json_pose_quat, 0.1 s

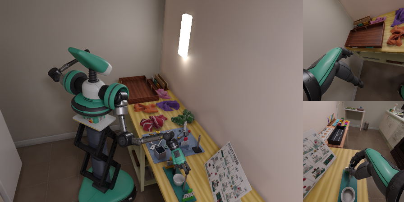R -89 -803 1067, 26 -43 -87, -82 -57 3, 15, tips 15 34 124, 23 64 125, 6 63 125, -10 43 56, -22 42 51. L 394 314 1250, 0 0 -100, -100 0 0, 96, tips 15 12 123, 21 -106 124, 4 -106 125, -13 -107 122, -28 -104 102. Base. Camera -960 -1010 2044, 75 41 -52, 50 -86 4
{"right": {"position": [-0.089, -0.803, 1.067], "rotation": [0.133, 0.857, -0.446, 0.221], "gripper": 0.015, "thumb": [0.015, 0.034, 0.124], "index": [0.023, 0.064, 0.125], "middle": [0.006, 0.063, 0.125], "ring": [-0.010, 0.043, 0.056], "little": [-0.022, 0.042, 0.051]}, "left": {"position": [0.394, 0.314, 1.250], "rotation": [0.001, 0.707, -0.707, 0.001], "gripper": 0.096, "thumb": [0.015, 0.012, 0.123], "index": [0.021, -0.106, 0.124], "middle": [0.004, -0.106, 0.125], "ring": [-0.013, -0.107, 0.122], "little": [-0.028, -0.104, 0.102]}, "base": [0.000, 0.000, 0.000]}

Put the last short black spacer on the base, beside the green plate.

{"right": {"position": [-0.089, -0.803, 1.043], "gripper": 0.000, "thumb": [0.015, 0.044, 0.121], "index": [0.023, 0.059, 0.124], "middle": [0.006, 0.057, 0.123], "ring": [-0.011, 0.044, 0.056]}}
